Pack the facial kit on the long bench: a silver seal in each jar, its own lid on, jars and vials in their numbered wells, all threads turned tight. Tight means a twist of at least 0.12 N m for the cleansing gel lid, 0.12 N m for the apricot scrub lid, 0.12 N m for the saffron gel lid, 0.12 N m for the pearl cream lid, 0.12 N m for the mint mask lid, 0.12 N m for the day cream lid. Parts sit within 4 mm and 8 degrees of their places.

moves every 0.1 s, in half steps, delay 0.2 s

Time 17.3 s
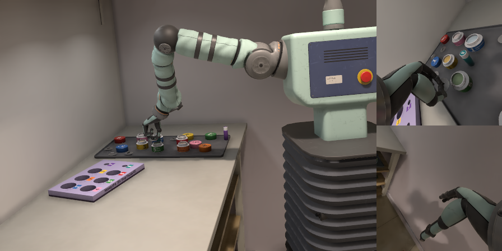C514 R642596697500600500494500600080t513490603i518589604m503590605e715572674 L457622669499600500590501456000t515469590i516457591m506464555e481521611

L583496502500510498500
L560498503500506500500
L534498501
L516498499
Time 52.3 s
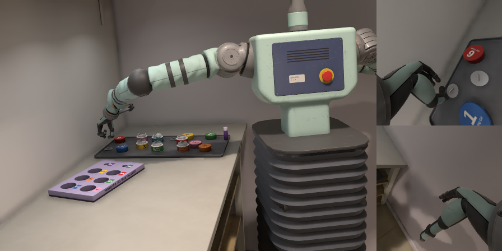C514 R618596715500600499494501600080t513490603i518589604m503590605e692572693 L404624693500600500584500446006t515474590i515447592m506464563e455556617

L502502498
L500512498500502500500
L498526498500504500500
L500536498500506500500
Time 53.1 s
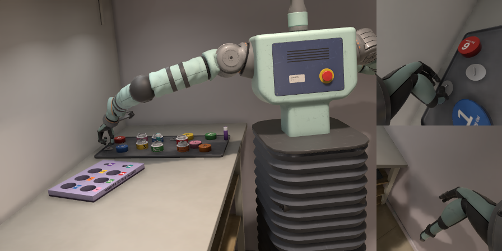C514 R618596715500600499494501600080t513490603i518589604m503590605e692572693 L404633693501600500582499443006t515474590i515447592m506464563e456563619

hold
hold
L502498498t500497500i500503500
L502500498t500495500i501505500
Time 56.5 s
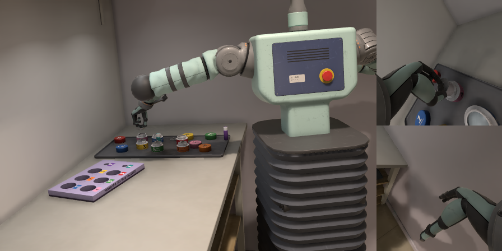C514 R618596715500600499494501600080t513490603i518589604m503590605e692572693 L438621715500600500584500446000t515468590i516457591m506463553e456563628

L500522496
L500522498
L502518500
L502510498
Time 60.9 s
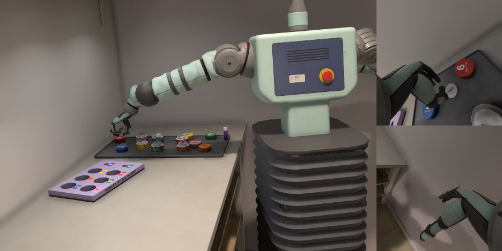C514 R618596715500600499494501600080t513490603i518589604m503590605e692572693 L418627705500600500599500512005t515473590i515448592m505464562e458569635

L502526498
L502516498
L502506498
L502500498
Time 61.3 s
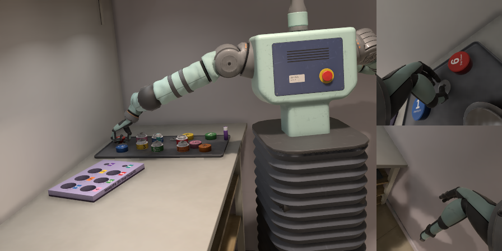C514 R618596716500600499494501600080t513490603i518589604m503590605e692572693 L418635704500600500599500512005t515473590i515448592m505464562e460573636

hold
hold
L502498498t500497500i500503500
L502500498t500494500i501505500
Li501505500
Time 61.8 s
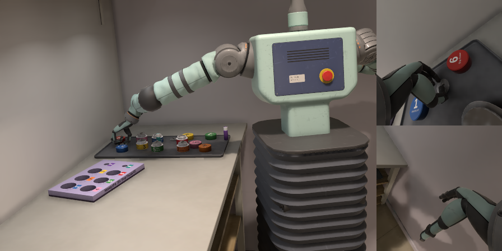C514 R618596715500600499494501600080t513490603i518589604m503590605e692572693 L418635704500600500599500512005t515473590i515448592m505464562e460574636

L502502500t500501500i501505500
Li500505500
L502502498t500501500i499500500
L502502498t501498499i500500499m500500499
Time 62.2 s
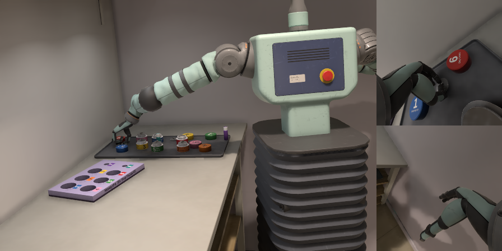C514 R618596715500600500494500600080t513490603i518589604m503590605e692572693 L418636704500600500599500512000t514469590i516453591m505464562e460574636

Lt501495499i501502499m500500497
Lt501495499
L500498498i500502500m500500497
L500492498i500502500m500500497
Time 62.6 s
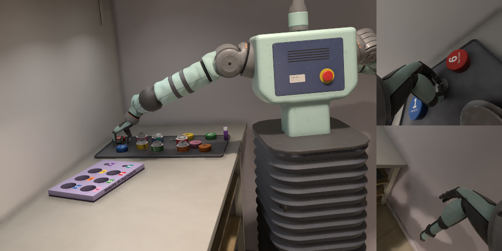C514 R618596715500600499494501600080t513490603i518589604m503590605e692572693 L418636705500600500599500512000t515469589i516455590m506463561e460574636

L502482498500502500500
L508460499500518500500t500497499i500503499m500500497
L518442498500538500500i500504498
L538440501500558500500t500496498m500500497
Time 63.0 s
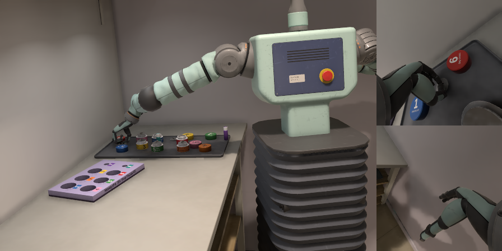C514 R618596716500600499494501600080t513490603i518589604m503590605e692572693 L418635705500600500599500511000t515468590i516456591m506463557e460574636

L558448503500574500500
L569462504500582498500m500500498e487434449
L575474505500586498500i501504498m500499498
L577480507500588498500
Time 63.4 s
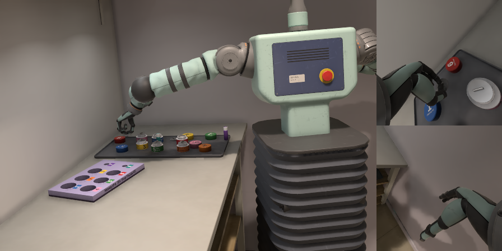C514 R618596715500600499494501600080t513490603i518589604m503590605e692572693 L425623705499600500595501470000t515468590i516456591m506463554e456562625

L579486507500588498500
L579490507500584498500
L573494505502574498500
L558502503502556498500
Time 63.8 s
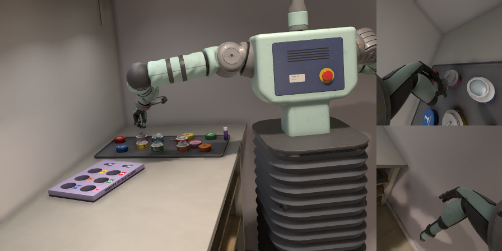C514 R618596715500600499494501600080t513490603i518589604m503590605e692572692 L442620707499600499557500418000t515468590i516456591m506462552e455550617

L542508502500538500500
L524506502500522500500
L510502499500510498500
hold
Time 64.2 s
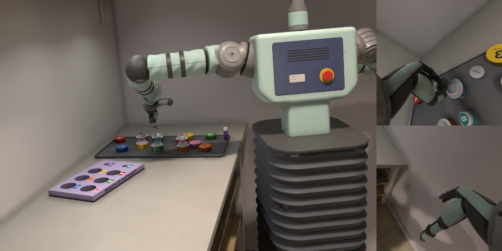C514 R618596715500600499494501600080t513490603i518589604m503590605e692572693 L454620708499600500517500401000t515468590i516456591m506462552e454545618

hold
hold
L500502498
L500508500
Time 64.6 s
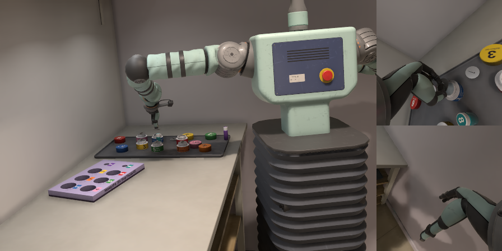C514 R618596715500600499494501600080t513490603i518589604m503590605e692572693 L455621708500600500512500401000t515468590i516456591m506462552e454545619

L500514500
L500522498
L500522500
L502518498
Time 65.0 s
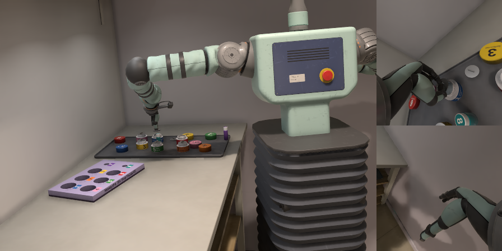C514 R618596715500600499494501600080t513490603i518589604m503590605e692572693 L455624708500600500512500401000t515468590i516456591m506462552e454548619

L502512498
L502504498
hold
hold
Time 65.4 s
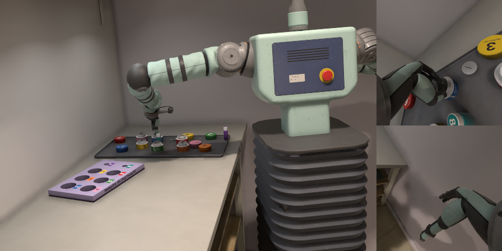C514 R618596715500600499494501600080t513490603i518589604m503590605e692572693 L455628708500600500513500401000t515468590i516456591m506462552e455552619

L502498498
hold
hold
hold
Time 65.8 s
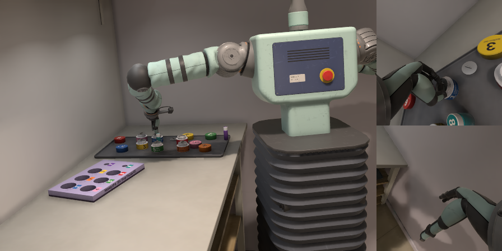C514 R618596715500600499494501600080t513490603i518589604m503590605e692572692 L455628708500600500513500401000t515468590i516456591m506462552e455552619

Lt501497499
Lt500499499i500501499
Lt500501500i500499500
Lt500501500
Lt500502500i500498500
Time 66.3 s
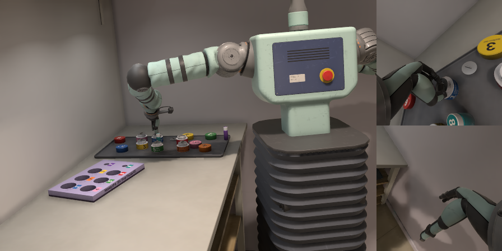C514 R618596715500600499494501600080t513490603i518589604m503590605e692572693 L455628708500600500513500401000t515468590i516456591m506462552e455552619

Lt500503500i500497500
Lt500505501i499494501m500500501
Lt500506501i499492502m500501504
Lt500506501i498491502m500502506
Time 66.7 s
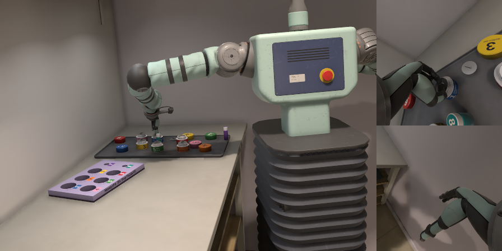C514 R618596715500600499494501600080t513490603i518589604m503590605e692572693 L455628708500600500513500401000t515470589i516455590m506462552e455552619

Lt500505501i498492502m500501506
L500500498t500504501i498494502m500500505
Lt500500501i499497501m500499504
L500500498t500498500i500502500
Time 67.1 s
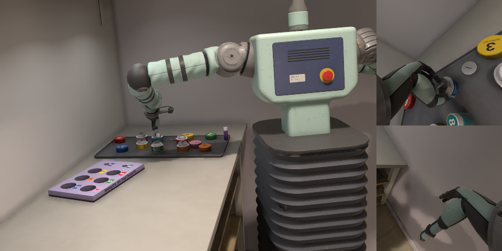C514 R618596715500600500494500600080t513490603i518589604m503590605e692572693 L455628708500600500513500401007t514476590i515447591m506464558e455552619

L500498498t501495499i501505499m500500498
L500496498
L502492498
L504486500t500498499i500502499m500500497
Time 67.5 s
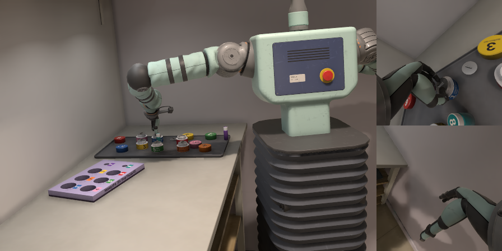C514 R618596715500600499494501600080t513490603i518589604m503590605e692572693 L455628708500600500513500401006t515475590i515448591m506463561e454552619

L502482498t499501501i499497502m500500502
L504480498500502500500i499497502m500500504
L514470499500518500500m500500502
L526458502500540500500m500500502e499448514
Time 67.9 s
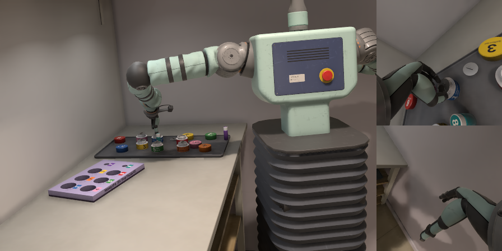C514 R618596715500600499494501600080t513490603i518589604m503590605e692572693 L455626708500600500512500401002t515472589i515450590m506464558e454550619

L539468506500564500500e500508502
L553486509500584500500e502568502
L559498509500590500500e506586518
L555508507500586498500e507574537
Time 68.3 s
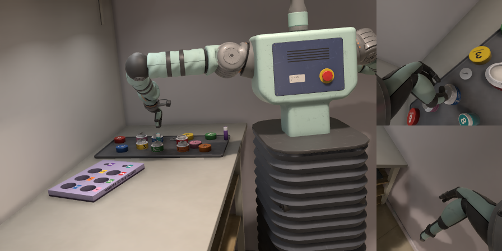C514 R618596716500600499494501600080t513490603i518589604m503590605e692572693 L460620709500600499484499401005t514473590i515448592m506464562e454545620

L541514506500570498500e510558539
L526516504502548500500
L516512501500528500500
L508506497500514500500
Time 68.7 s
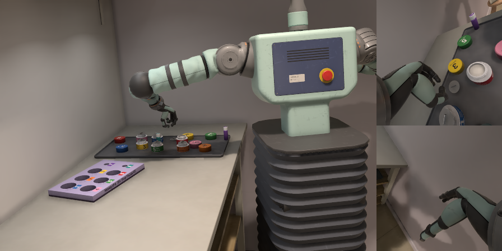C514 R618596716500600499494501600080t513490603i518589604m503590605e692572692 L471622711500600500429500429005t514473590i515448592m506464562e456561626

L502502496
hold
hold
L502502502
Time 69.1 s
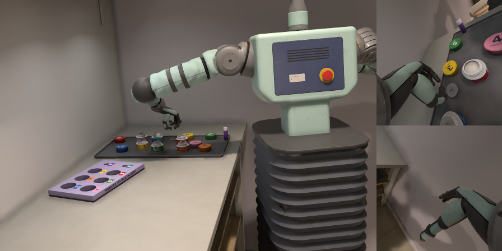C514 R618596715500600499494501600080t513490603i518589604m503590605e692572692 L473625711500600500420500440005t514473590i515448592m506464562e457565628

L502512504500504500500
L502526502500508500500
L502536500500510502500
L502532500500508502500
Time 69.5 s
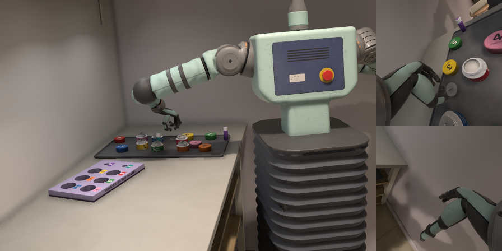C514 R618596715500600499494501600080t513490603i518589604m503590605e692572692 L473626712500600500419500441005t514473590i515448592m506464562e457566630

L502526498
L502516498
L502506498
hold
